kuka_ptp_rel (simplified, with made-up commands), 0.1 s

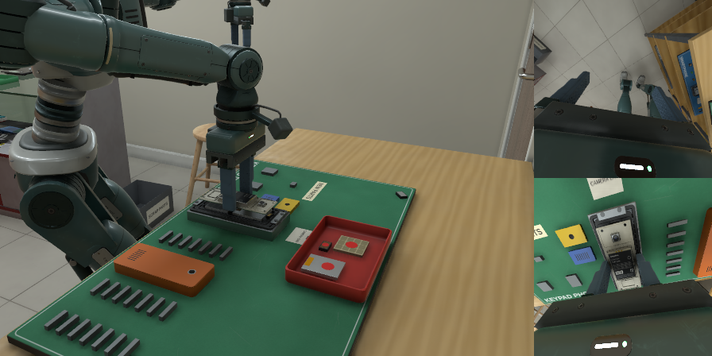R joints 80 110 -95 128 -96 77 -116, 244 -451 59, -1 0 -100, -70 -71 0, 46. L joints 93 52 -79 103 -85 102 -128, 453 242 196, 0 0 -100, 0 -100 0, 110. Torso joints 401. Base. Camera 65 -1098 383, 31 86 -40, 94 -33 1

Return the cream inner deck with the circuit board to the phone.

R: PTP_REL {A1 -0.05, A2 0.11, A3 -0.05, A4 0.14, A5 -0.06, A6 -0.07, A7 0.04}
R: GRIP(35.1)
